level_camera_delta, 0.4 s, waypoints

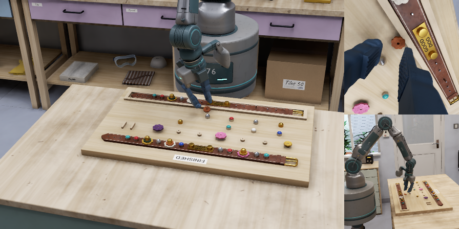R 88 813 1446, 27 96 12, 87 -29 41, 29. Camera 888, -2 51 86, 100 3 0

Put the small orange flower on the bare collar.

R501505497501551499500
